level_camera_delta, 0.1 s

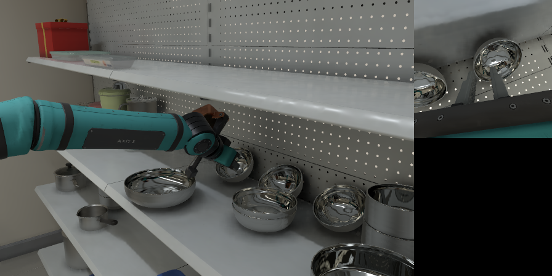R 69 347 1016, 44 58 68, -76 -16 63, 26. Camera 430, 0 26 97, 100 0 0

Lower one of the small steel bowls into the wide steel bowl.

R502500501
